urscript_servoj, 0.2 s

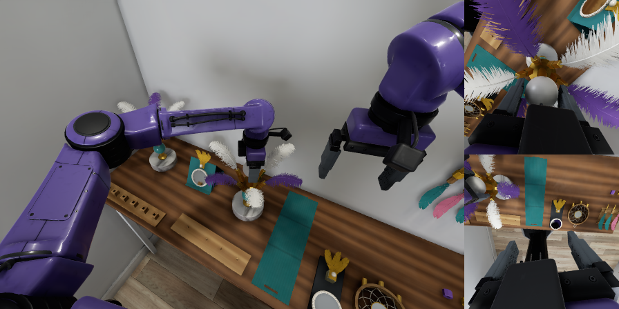R joints 150 39 60 110 100 108 -157, 401 -139 447, 0 0 -100, 0 -100 0, 94. L joints 98 23 80 84 -50 -102 -163, 540 58 237, 0 0 -100, 96 27 0, 63. Torso joints 825. Base. Camera 128 19 741, 66 17 -73, 24 -97 0
servoj([2.6165, 0.6857, 1.0442, 1.9161, 1.7499, 1.8848, -2.7380]) # right
rq_move(0) # right
servoj([1.7158, 0.3952, 1.3939, 1.4576, -0.8762, -1.7715, -2.8457]) # left
rq_move(83) # left
set_torso([0.825])
set_base([0.000, 0.000, 0.0000])

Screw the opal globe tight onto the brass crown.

servoj([1.7233, 0.3927, 1.3832, 1.4560, -0.8714, -1.7626, -2.7853]) # left
rq_move(67) # left
set_base([0.000, 0.000, 0.0003])
